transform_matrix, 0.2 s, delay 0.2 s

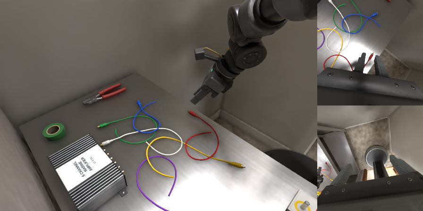R 454 49 343, 0 0 -100, 0 -100 0, 110. L 356 524 92, 46 21 -86, 42 -91 0, 26. Camera 48 943 496, 58 -49 -65, -66 -75 -2
right matrix: 1.000 0.000 0.000 0.454 0.000 -1.000 -0.002 0.049 0.000 0.002 -1.000 0.343; gripper: 0.110
left matrix: 0.781 0.420 0.462 0.356 0.364 -0.907 0.210 0.524 0.508 0.004 -0.862 0.092; gripper: 0.026

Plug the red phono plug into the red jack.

right matrix: 1.000 0.001 0.000 0.455 0.001 -1.000 -0.001 0.048 0.000 0.001 -1.000 0.343
left matrix: 0.823 0.095 0.560 0.353 0.080 -0.995 0.052 0.524 0.562 0.002 -0.827 0.068
